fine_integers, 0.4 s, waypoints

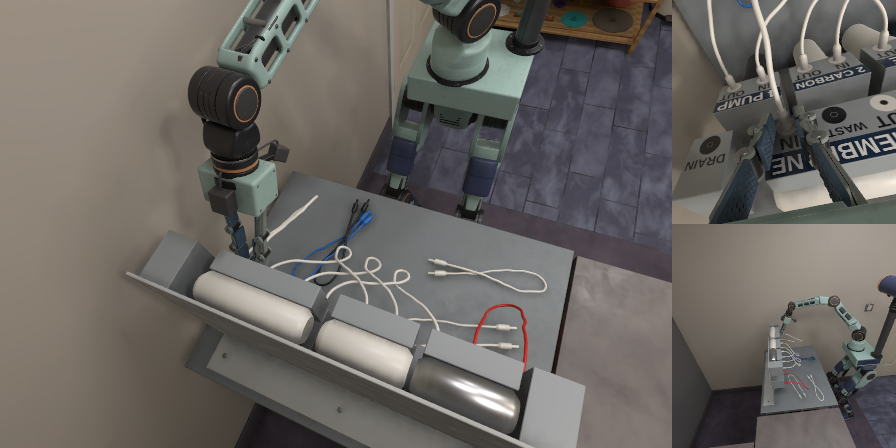R 700 -172 346, 38 1 -92, -2 100 0, 26. Base. Camera 858 149 948, -38 -30 -87, -40 90 -14
69973,-17221,34604,-223,27479,33,2558,0,0,0

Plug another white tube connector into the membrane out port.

67644,-15777,36403,24,27537,39,2555,15,0,1
